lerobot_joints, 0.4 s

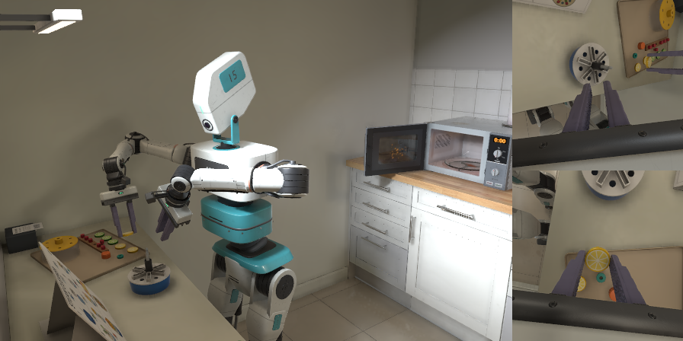R joints 114 68 -112 121 -74 74 -34, 382 -237 129, 2 25 -97, 99 -11 -1, 43. L joints 120 53 -109 113 -50 59 51, 407 85 234, 0 -58 -81, 0 -81 58, 22. Torso joints 388. Base. Camera 1006 1203 778, -64 -72 -27, -74 67 -3
{"right_j1.pos": 114.1, "right_j2.pos": 68.1, "right_j3.pos": -112.4, "right_j4.pos": 121.0, "right_j5.pos": -73.5, "right_j6.pos": 73.8, "right_j7.pos": -34.1, "right_grip.pos": 34, "left_j1.pos": 119.7, "left_j2.pos": 53.0, "left_j3.pos": -108.6, "left_j4.pos": 113.4, "left_j5.pos": -50.4, "left_j6.pos": 59.1, "left_j7.pos": 51.1, "left_grip.pos": 17, "t1.pos": 387.7, "forward.pos": 0.0, "left.pos": 0.0, "turn_left.pos": 0.0}

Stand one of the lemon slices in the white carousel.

{"right_j1.pos": 110.5, "right_j2.pos": 69.1, "right_j3.pos": -106.1, "right_j4.pos": 109.2, "right_j5.pos": -52.2, "right_j6.pos": 67.5, "right_j7.pos": -55.3, "right_grip.pos": 32, "left_j1.pos": 116.8, "left_j2.pos": 44.0, "left_j3.pos": -106.4, "left_j4.pos": 110.5, "left_j5.pos": -50.0, "left_j6.pos": 51.4, "left_j7.pos": 55.5, "left_grip.pos": 17, "t1.pos": 388.7, "forward.pos": -0.1, "left.pos": 0.1, "turn_left.pos": 0.0}
